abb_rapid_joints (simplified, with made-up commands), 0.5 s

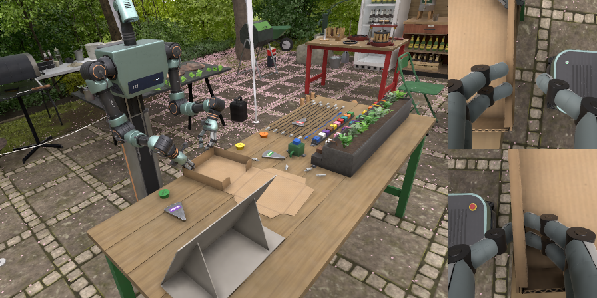R joints 7 -6 92 28 -97 3, 452 -71 25, -1 56 -83, 100 2 1, 3, tips 0 -13 143, 12 7 145, -12 8 144. L joints 2 -7 106 29 -104 9, 426 75 77, 3 -57 -82, -100 -2 -2, 27, tips 0 24 145, 12 -23 146, -12 -18 144. Torso joints 749. Base. Camera 1465 -907 832, -59 65 -48, 76 64 -8
T_ROB_R: MoveAbsJ [6.6,-6.1,91.6,28.0,-97.3,3.1], v10, fine, tool0;
T_ROB_R: g_MoveTo 3.5;
T_ROB_R: Set_thumb [0.0,-12.9,142.9];
T_ROB_R: Set_index [11.5,7.1,145.2];
T_ROB_R: Set_middle [-11.5,8.2,144.2];
T_ROB_L: MoveAbsJ [1.7,-6.6,106.4,28.9,-104.2,9.0], v10, fine, tool0;
T_ROB_L: g_MoveTo 27.2;
T_ROB_L: Set_thumb [0.0,24.0,145.5];
T_ROB_L: Set_index [11.5,-22.6,146.5];
T_ROB_L: Set_middle [-11.5,-18.0,143.7];
Set_torso [748.6];
Set_base [0.0,0.0,0.0];

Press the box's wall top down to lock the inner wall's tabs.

T_ROB_R: MoveAbsJ [6.9,-6.0,91.3,28.3,-97.4,3.4], v10, fine, tool0;
T_ROB_R: g_MoveTo 0.0;
T_ROB_R: Set_thumb [0.0,9.1,130.8];
T_ROB_R: Set_index [11.5,-14.9,133.8];
T_ROB_R: Set_middle [-11.5,-2.8,139.2];
T_ROB_L: MoveAbsJ [1.9,-6.4,103.4,28.3,-102.9,8.4], v30, fine, tool0;
T_ROB_L: g_MoveTo 33.6;
T_ROB_L: Set_thumb [0.0,24.1,145.8];
T_ROB_L: Set_index [11.5,-22.9,146.2];
T_ROB_L: Set_middle [-11.5,-30.8,150.0];
Set_torso [747.2];
